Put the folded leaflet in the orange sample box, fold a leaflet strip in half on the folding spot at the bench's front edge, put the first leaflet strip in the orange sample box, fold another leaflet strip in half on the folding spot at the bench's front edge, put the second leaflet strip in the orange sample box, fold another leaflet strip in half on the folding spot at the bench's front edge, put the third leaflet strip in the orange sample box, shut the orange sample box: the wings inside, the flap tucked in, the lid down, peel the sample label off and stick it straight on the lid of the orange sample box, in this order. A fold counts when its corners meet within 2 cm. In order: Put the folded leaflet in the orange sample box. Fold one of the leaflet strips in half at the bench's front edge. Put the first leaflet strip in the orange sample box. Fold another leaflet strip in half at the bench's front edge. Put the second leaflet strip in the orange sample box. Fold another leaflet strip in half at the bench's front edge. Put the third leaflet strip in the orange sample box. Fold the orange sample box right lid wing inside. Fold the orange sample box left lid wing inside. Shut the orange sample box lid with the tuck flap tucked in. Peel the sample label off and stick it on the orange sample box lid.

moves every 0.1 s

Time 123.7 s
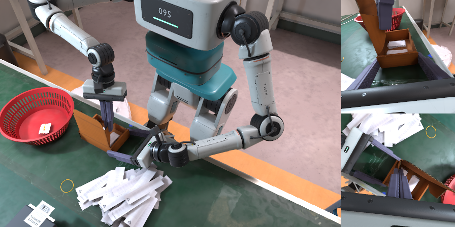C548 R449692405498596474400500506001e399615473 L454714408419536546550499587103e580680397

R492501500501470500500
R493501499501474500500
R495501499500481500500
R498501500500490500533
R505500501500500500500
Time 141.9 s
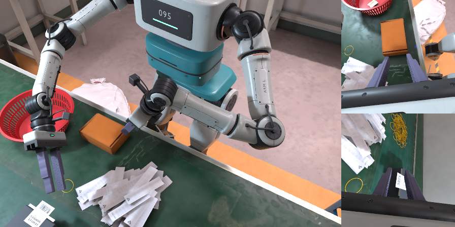C548 R419692347526549417468423444036e403647477 L466689406456586526551500586048e564658372

L468520529495501491460
L469520529494500491473
L471521527495500492500
L474521522496500494500
L482521514
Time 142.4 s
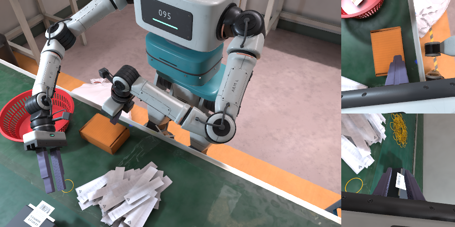C548 R419692347526549417468423444036e403647477 L449701421471594518552499586000e535659379

L489519508499500500500
L496516503
L498511501
L500506500
hold
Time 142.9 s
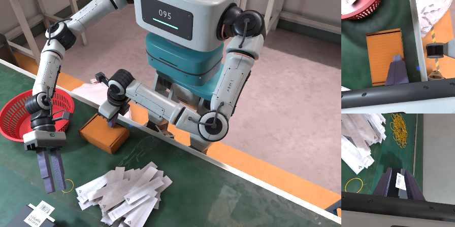C548 R419692347526549417468423444036e403647477 L446707423471594517552500586000e533661381

hold
L500499500
L501493500501500500540
L504481498501500500540e500495498
L508472494500500501540e504492494
L516471486502500503540e520493487
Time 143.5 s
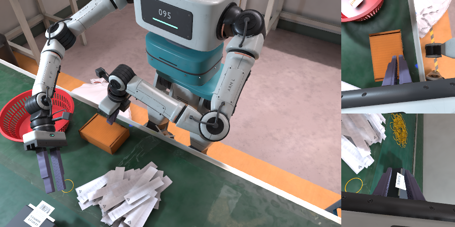C548 R419692347526549417468423444036e403647477 L448700422470594518552500586017e533659380

L525475477504500506540e538497483
L531479473505500508540
L532481472506500509540
L532481471506500509540
L532481471506499509531
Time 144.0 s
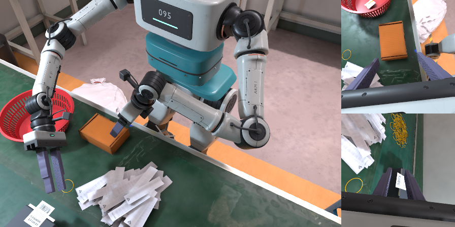C548 R419692347526549417468423444036e403647477 L464688407456586526551500586117e561658372

L532482471506499509500
L532482471505500509500
L532482470505500509500
L532481470506500509500
L532481471506500509500
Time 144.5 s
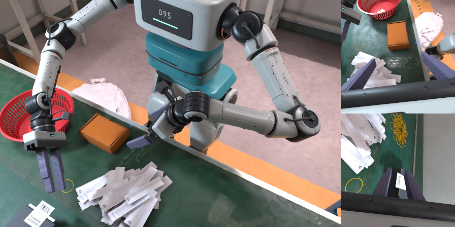C548 R419692347527549417468423444036e403647477 L482677391442574534550500586128e593650376

L530482472505500508500
L524486478504500506500
R500500500 L517490485503500505500
L508495492
hold
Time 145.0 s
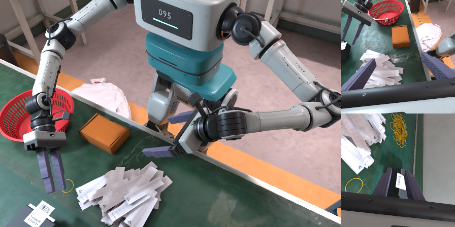C548 R419692347526549417468423444036e403647477 L493670380434564538550500587128e607642381

hold
hold
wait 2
L501501500
L501501501
hold
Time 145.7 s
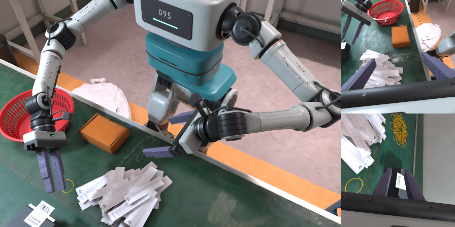C548 R419692347526549417468423444036e403647477 L494671380434565538550500586128e607642381

hold
hold
R497507496
R493513491
R491513488
